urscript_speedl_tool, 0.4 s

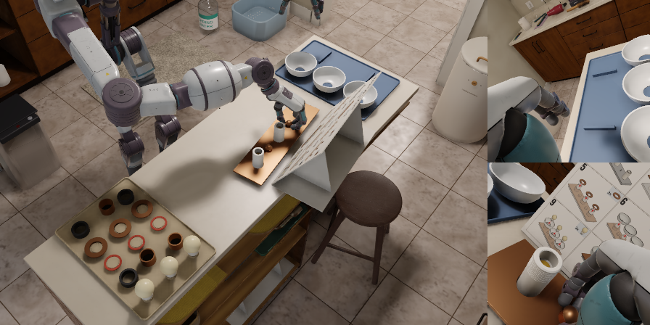R 161 1224 1182, -2 100 0, 95 1 -30, 21, tips 22 37 153, 34 78 154, 9 80 154. L 222 1072 1638, 0 100 -1, -99 0 14, 119, tips 22 14 152, 34 -130 153, 9 -130 155. Camera 1267, 0 78 63, 100 0 0

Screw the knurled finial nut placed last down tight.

speedl(in_tool([-0.002, -0.001, -0.003, -0.01, -0.01, -0.99]), a=5) # right
rq_move(253) # right
set_thumb([0.003, 0.044, -0.011]) # right
set_index([-0.002, -0.021, -0.005]) # right
set_middle([-0.003, -0.022, -0.008]) # right
speedl(in_tool([-0.001, 0.000, 0.000, 0.00, 0.00, 0.00]), a=5) # left
rq_move(0) # left
set_thumb([0.000, 0.000, 0.000]) # left
set_index([0.000, 0.000, 0.000]) # left
set_middle([0.000, 0.000, 0.000]) # left
